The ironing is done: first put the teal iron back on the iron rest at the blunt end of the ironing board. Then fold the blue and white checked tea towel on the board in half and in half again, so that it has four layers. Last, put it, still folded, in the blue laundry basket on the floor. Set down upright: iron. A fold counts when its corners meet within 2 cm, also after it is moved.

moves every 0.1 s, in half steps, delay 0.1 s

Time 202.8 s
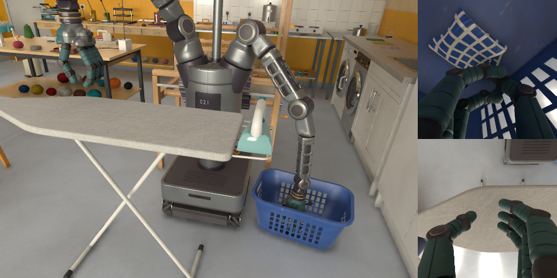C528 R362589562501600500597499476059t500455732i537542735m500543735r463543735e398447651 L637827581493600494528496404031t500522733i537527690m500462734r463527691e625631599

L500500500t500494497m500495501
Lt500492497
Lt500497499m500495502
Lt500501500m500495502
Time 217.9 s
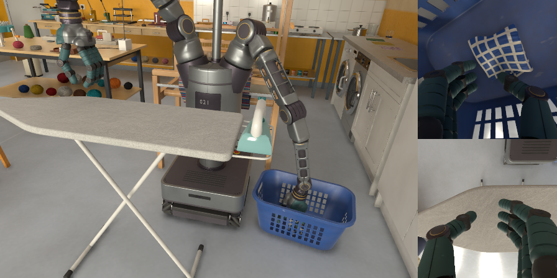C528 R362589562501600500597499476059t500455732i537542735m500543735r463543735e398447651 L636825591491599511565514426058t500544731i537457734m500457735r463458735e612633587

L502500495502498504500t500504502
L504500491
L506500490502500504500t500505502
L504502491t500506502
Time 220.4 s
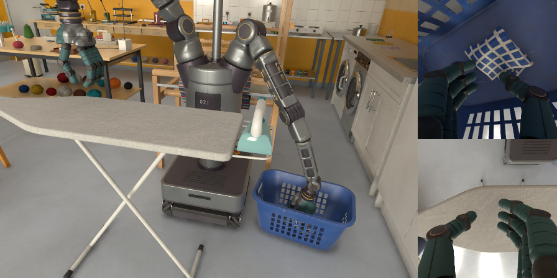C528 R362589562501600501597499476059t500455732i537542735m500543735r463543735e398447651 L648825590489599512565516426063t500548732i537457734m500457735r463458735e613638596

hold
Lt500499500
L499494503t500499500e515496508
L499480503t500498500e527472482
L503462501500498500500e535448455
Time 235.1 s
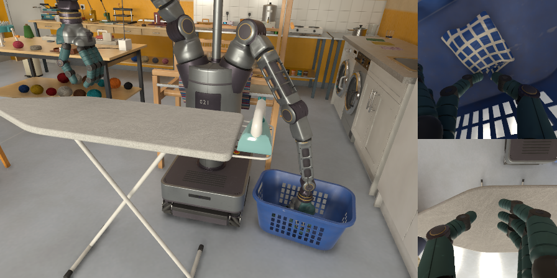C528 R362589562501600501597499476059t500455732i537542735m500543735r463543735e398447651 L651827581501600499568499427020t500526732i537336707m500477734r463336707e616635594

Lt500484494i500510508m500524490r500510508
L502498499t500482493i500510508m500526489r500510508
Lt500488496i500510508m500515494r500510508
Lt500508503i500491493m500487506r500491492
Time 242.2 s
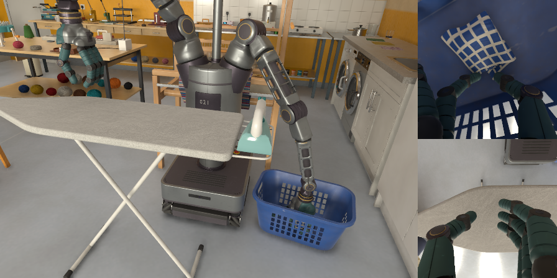C528 R362589562501600500597499476059t500455732i537542735m500543735r463543735e398447651 L650827581500600500568500426035t500533732i537336707m500469734r463336707e615635594

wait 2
Lm500497502
L498504501500502500500t500501500
hold
L498504501500500500500
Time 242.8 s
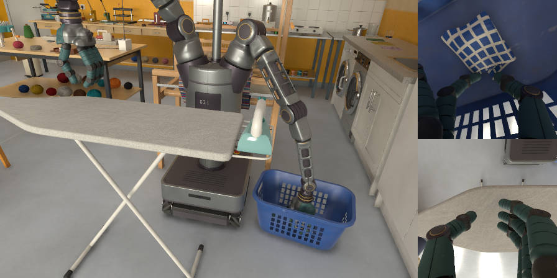C528 R362589562501600500597499476059t500455732i537542735m500543735r463543735e398447651 L650827580500600500567500426035t500533732i537336707m500469734r463336707e615635594

hold
hold
L497504504
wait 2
Lt500499500
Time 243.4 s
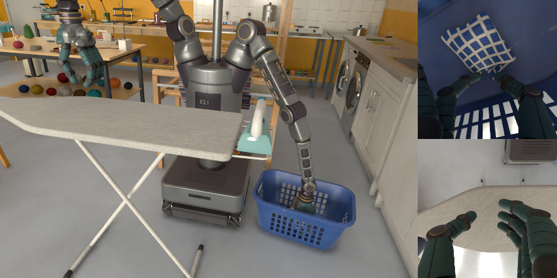C528 R362589562501600500597499476059t500455732i537542735m500543735r463543735e398447651 L650827580500600501567501426036t500534732i537336707m500469735r463336707e614636594

hold
L497506504500500500500
hold
L497504504
hold
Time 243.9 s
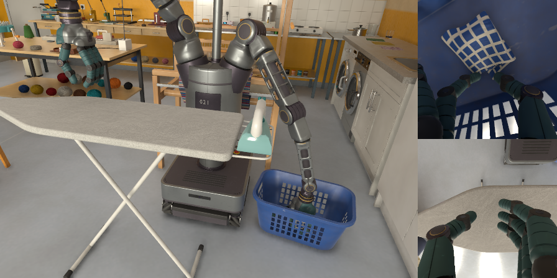C528 R362589562501600500597499476059t500455732i537542735m500543735r463543735e398447651 L650827580500600501568501426035t500533732i537336707m500469735r463336707e614636594

hold
Lt500501500
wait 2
L499504503t500497500m500503500
L502504499t500496500m500505500
L504504495
L505504493t500496500m500505500
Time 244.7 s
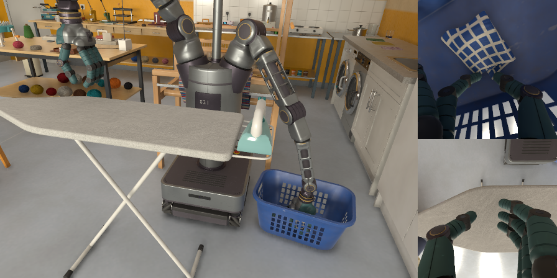C528 R362589562501600500597499476059t500455732i537542735m500543735r463543735e398447651 L651827580500600501567501426028t500530731i537336707m500473734r463336707e613637595

L505504493t500497501m500504501
L504504495t500501501m500501500
Lt500492498i500503502m500515495r500503503
Lt500483493i500508507m500528488r500508507
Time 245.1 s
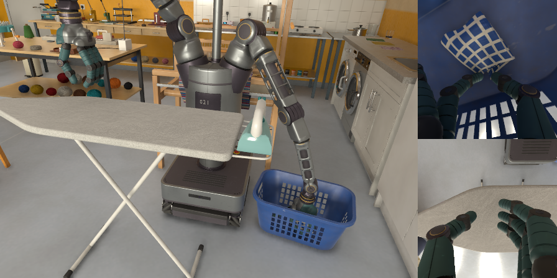C528 R362589562501600500597499476059t500455732i537542735m500543735r463543735e398447651 L652827579499600501567501426020t500525731i537336707m500477734r463336707e613638596

Lt500482493i500510508m500529488r500512510
Lt500506503i500496497m500488506r500501501e515500517
Lt500510505r500494494
Lt500512505m500485506r500488489
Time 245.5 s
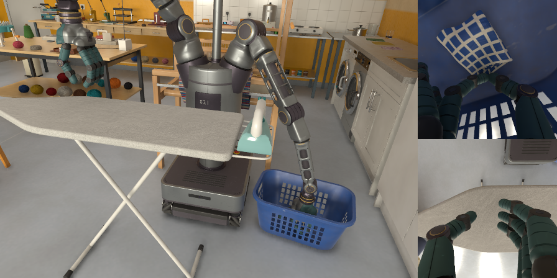C528 R362589562501600501597499476059t500455732i537542735m500543735r463543735e398447651 L652828579500600501567501426001t500517728i537340710m500488731r463346715e613639597

Lt500512505m500490503r500494494
Lt500511504i500497497m500492502r500493494
Lt500511504m500492502r500490491
Lt500511504m500493502r500494494
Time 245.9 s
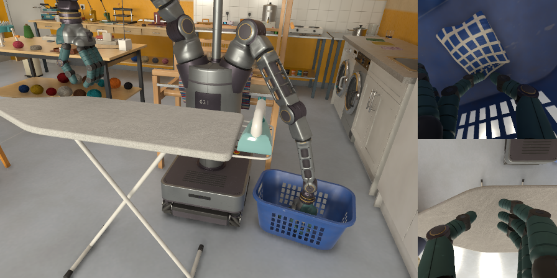C528 R362590562501600500597499476059t500455732i537542735m500543735r463543735e398447651 L652827579500600500567500426016t500523731i537338709m500479733r463340711e615637597

Lt500511504m500494502r500495495
Lt500511504i500496496m500495502r500495495
L497502504501500502500t500511504r500494494
Lt500512504m500496502r500494494
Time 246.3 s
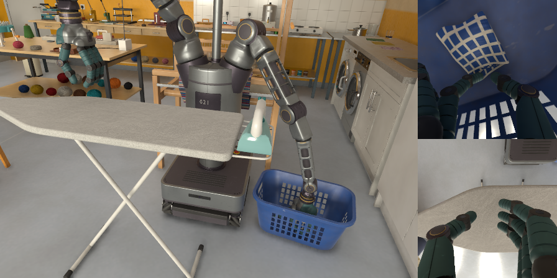C528 R362590562501600500597499476059t500455732i537542735m500543735r463543735e398447651 L652827579500600500567500426020t500524731i537339709m500476734r463340711e616637597

Lm500496502r500494494
Lt500511504m500497502r500494494
Lm500498502
L499498503
L499490503
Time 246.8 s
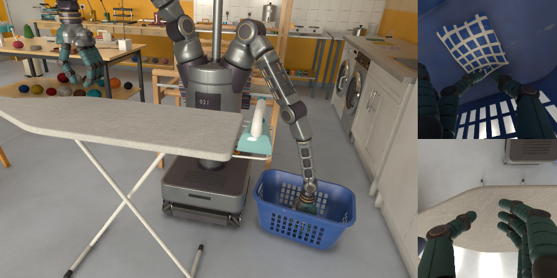C528 R362590562501600500597499476059t500455732i537542735m500543735r463543735e398447651 L652827579500600500567501426024t500528733i537339710m500476735r463342712e616636597

L501488502r500494494
Lt500503501m500501500
L500494500t500494498m500503499
Lt500492497m500503498r500493494
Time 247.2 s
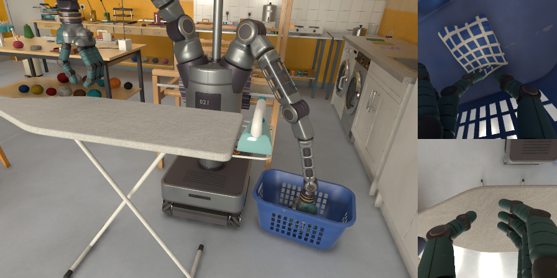C528 R362589562501600501597500476059t500455732i537542735m500543735r463543735e398447651 L652826579499600501567501426031t500534735i537339710m500475736r463342712e618634595

L500496500t500487497m500494499r500496497
Lm500494499
Lm500493499
Lm500492499
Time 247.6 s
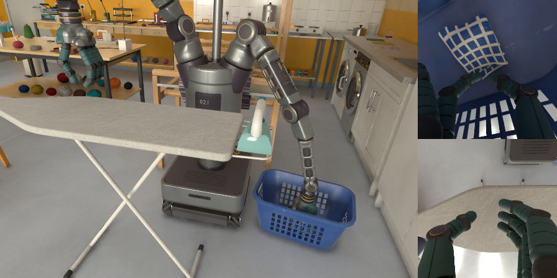C528 R362589562501600501597499476059t500455732i537542735m500543735r463543735e398447651 L652826579499600501567501426023t500522732i537339710m500471734r463339709e618635595

Lm500491500
Lm500490501
Lm500489501
Lm500490500
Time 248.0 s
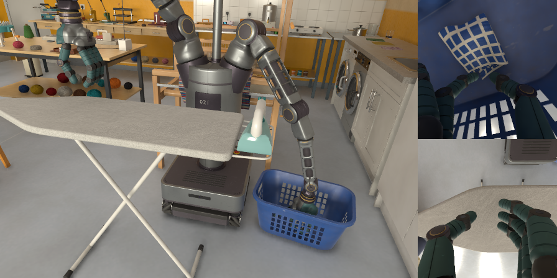C528 R362589562501600501597499476059t500455732i537542735m500543735r463543735e398447651 L652826579499600501567501426033t500521732i537339710m500459735r463339709e618635595

Lm500490500
Lm500493500
hold
hold
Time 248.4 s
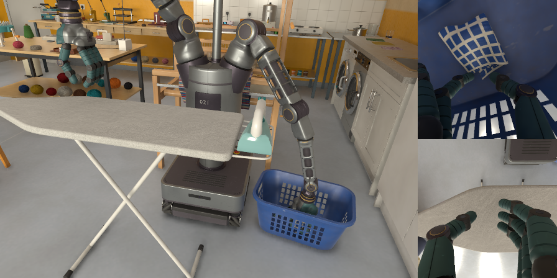C528 R362589562501600501597499476059t500455732i537542735m500543735r463543735e398447651 L652826579499600501567501426043t500521732i537339710m500449735r463339709e618635595

hold
L500494504500504500500m500499500
L500492509500510500500
L501492511500512500500
L499492512500512500500
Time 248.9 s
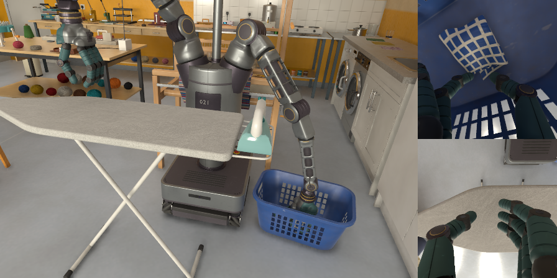C528 R362589562501600501597499476059t500455732i537542735m500543735r463543735e398447651 L652825580500600501563501423044t500521732i537339710m500449735r463339709e619633595

L498492510498512501500
L500492509500512500500
L500498509500508500500
L499502507500506500500
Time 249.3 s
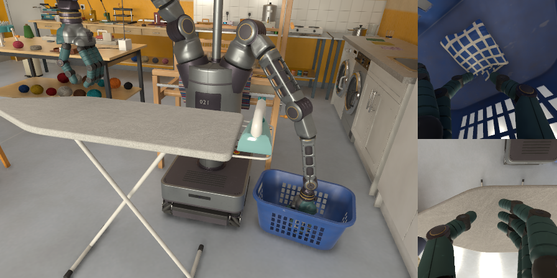C528 R362589562501600501597499476059t500455732i537542735m500543735r463543735e398447651 L652825581500600501557501418044t500521732i537339710m500449735r463339709e621632595

L498504505
L498500501
hold
hold
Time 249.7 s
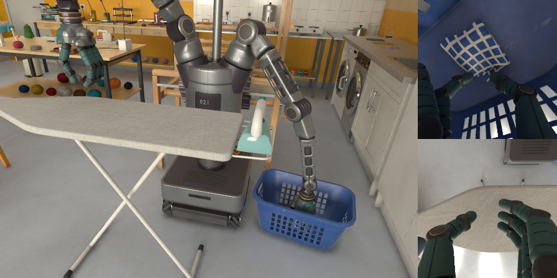C528 R362589562501600501597499476059t500455732i537542735m500543735r463543735e398447651 L652826582500600501556501417044t500521732i537339710m500449735r463339709e621633596

hold
L500500500
L500504500
hold
hold
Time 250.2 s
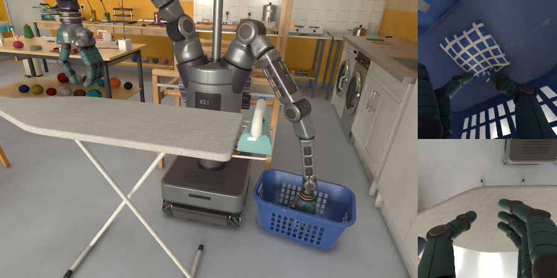C528 R362589562501600501597499476059t500455732i537542735m500543735r463543735e398447651 L652826582500600501556501417044t500521732i537339710m500449735r463339709e620634596

hold
hold
L500500500
L500502500
L498504501
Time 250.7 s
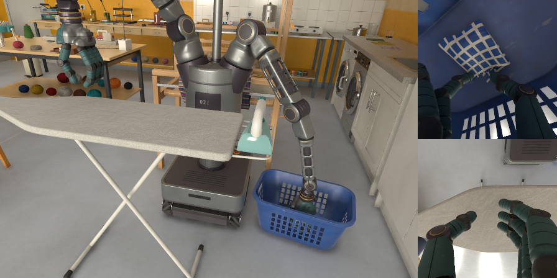C528 R362589562501600501597499476059t500455732i537542735m500543735r463543735e398447651 L652827582500600501556501417044t500521732i537339710m500448735r463339709e619634597

L498504501
hold
L499502503
hold
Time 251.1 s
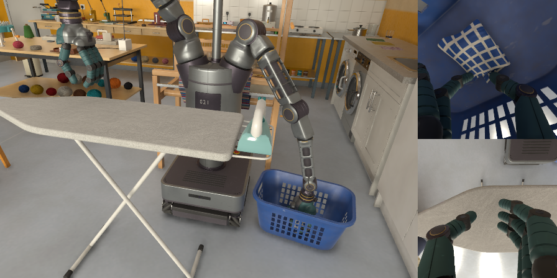C528 R362590562501600500597499476059t500455732i537542735m500543735r463543735e398447651 L652827582500600501556501417044t500520732i537339710m500448734r463339709e618635597

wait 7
Lm500510500
hold
Lm500510500
Lm500507500
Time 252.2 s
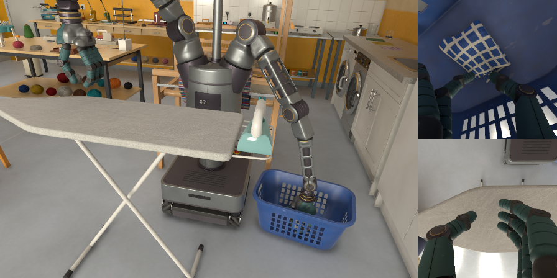C528 R362589562501600500597499476059t500455732i537542735m500543735r463543735e398447651 L652827582500600501556501417038t500520732i537339710m500454734r463339709e618635597

Lm500505500
hold
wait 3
Lm500507501
hold
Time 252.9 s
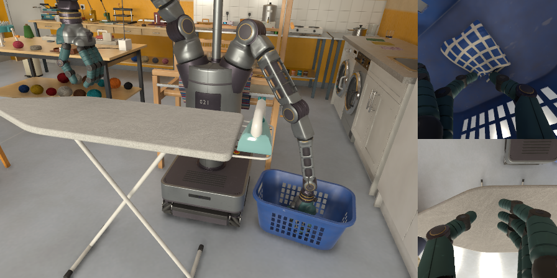C528 R362589562501600500597499476059t500455732i537542735m500543735r463543735e398447651 L652827582500600501556501417031t500520732i537339710m500460734r463339709e618635597

Lm500508501
L498502501m500509500
Lm500508500
Lm500506500
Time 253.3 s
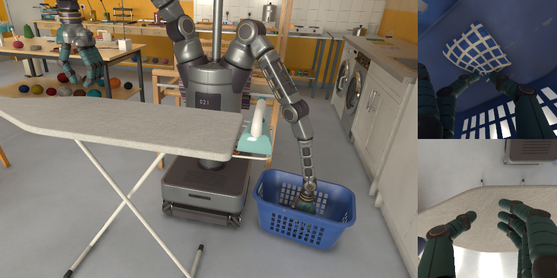C528 R362589562501600500597499476059t500455732i537542735m500543735r463543735e398447651 L652827582500600501556501417022t500520732i537339710m500470735r463339709e618635597

hold
hold
hold
L499492503
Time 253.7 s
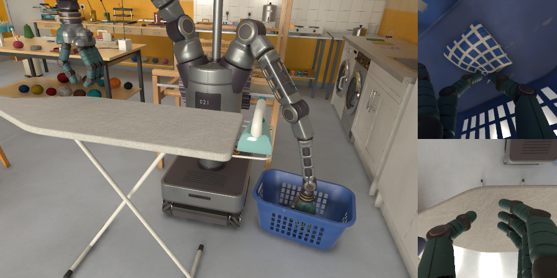C528 R362589562501600500597499476059t500455732i537542735m500543735r463543735e398447651 L652827582500600501556501417018t500520732i537339710m500474734r463339709e618635597

L499482503
L500474500
L499472498
L499470498
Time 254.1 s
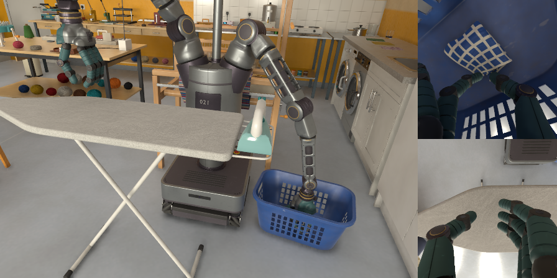C528 R362589562501600501597500476059t500455732i537542735m500543735r463543735e398447651 L652824582501600500556500417018t500520732i537339710m500474735r463339709e622631595

L500472500
L500480500
hold
L500496500
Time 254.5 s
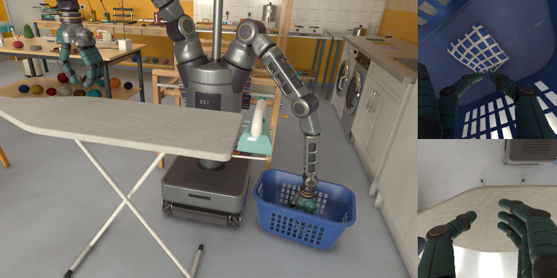C528 R362589562501600501597500476059t500455732i537542735m500543735r463543735e398447651 L652820582500600501556500417018t500520732i537339710m500474735r463339709e627625592

hold
L500498496499498498500
L501500484496496497500
L502504470493492495500
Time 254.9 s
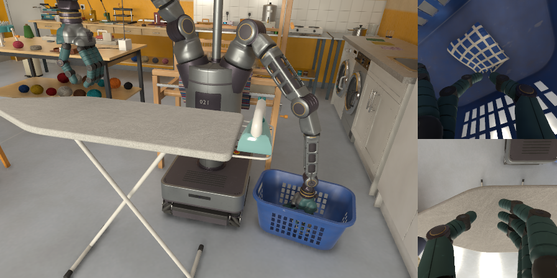C528 R362589562501600501597500476059t500455732i537542735m500543735r463543735e398447651 L652820581501600500557500418018t500520732i537339710m500474735r463339709e627625592

L505506461490490494500
L502508465490490494500
L502512474493492495500
L501514484494494496500
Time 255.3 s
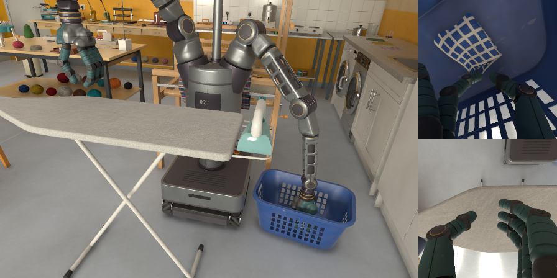C528 R362589562501600501597499476059t500455732i537542735m500543735r463543735e398447651 L653822574504600495562493422018t500520732i537339710m500474735r463339709e625627593

L500516491
L501514497
L499508498
hold
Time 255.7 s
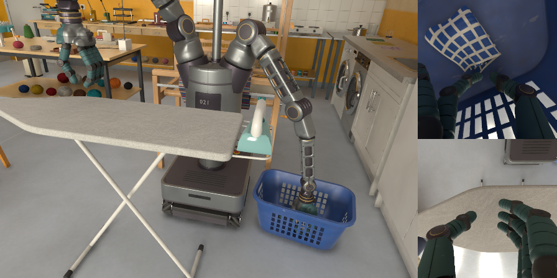C528 R362589562501600500597500476059t500455732i537542735m500543735r463543735e398447651 L653826572505600493563492423018t500520732i537339710m500474735r463339709e621633595

hold
hold
hold
L498498501
hold
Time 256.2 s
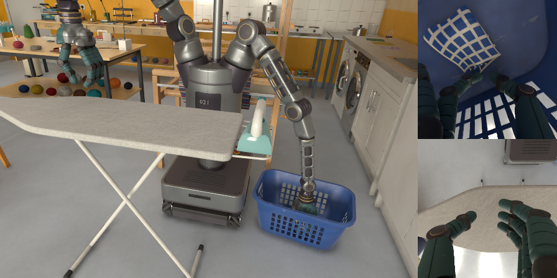C528 R362589562501600501597499476059t500455732i537542735m500543735r463543735e398447651 L653826572506600493563491423018t500520732i537339710m500474735r463339709e621632595

hold
hold
hold
L500498500
hold
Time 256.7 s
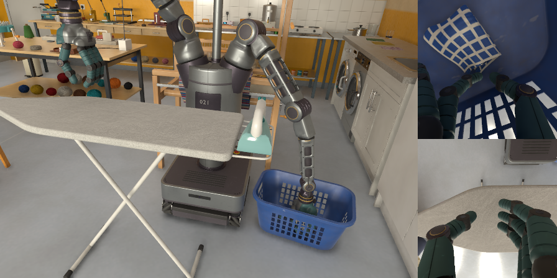C528 R362589562501600501597499476059t500455732i537542735m500543735r463543735e398447651 L653826572506600493563491423018t500520732i537339710m500474735r463339709e620633596

L500498500
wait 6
L500498500
hold
hold
